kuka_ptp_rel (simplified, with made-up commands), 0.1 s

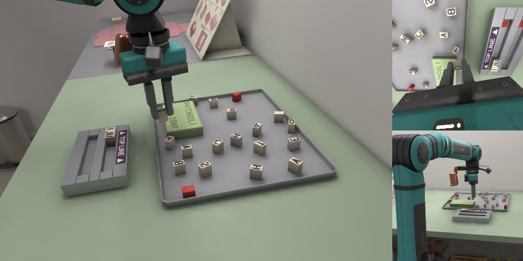R joints -4 -1 104 0 77 -114, 643 40 85, 1 0 -100, -88 -47 -1, 19. Camera 769 -464 349, -10 85 -52, 99 7 -8

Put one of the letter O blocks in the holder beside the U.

PTP_REL {A1 0.71, A2 -1.92, A3 2.06, A4 0.03, A5 -0.12, A6 2.20}
GRIP(0.0)
